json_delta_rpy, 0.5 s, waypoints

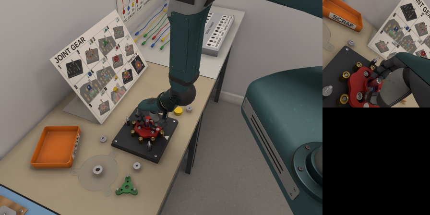R 392 359 64, 2 2 -100, 70 71 3, 30, tips 15 26 123, 24 71 125, 6 70 125. Base. Camera -177 401 733, 69 -11 -72, -15 -99 1

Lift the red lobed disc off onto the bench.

{"arm": {"position": {"x": 3.9, "y": -0.8, "z": 50.7}, "rotation": {"roll": -0.1, "pitch": 0.0, "yaw": -0.5}, "grip": 0.15, "thumb": {"thumb_x": 2.7, "thumb_y": 26.1, "thumb_z": -8.5}, "index": {"index_x": -2.3, "index_y": -16.1, "index_z": -4.2}, "middle": {"middle_x": -0.2, "middle_y": -12.3, "middle_z": -3.9}}}
